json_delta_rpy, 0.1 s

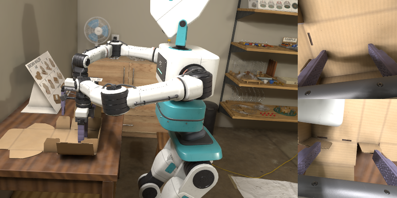R 504 -82 87, 5 -1 -100, 100 -6 5, 126. L 469 50 15, 1 0 -100, -6 -100 0, 99. Base. Camera 372 1118 604, -16 -93 -33, -99 14 9

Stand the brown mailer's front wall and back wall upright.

{"right": {"position": {"x": 8.9, "y": -0.2, "z": 2.0}, "rotation": {"roll": -0.2, "pitch": 3.3, "yaw": -0.1}}, "left": {"grip": 0.78}}
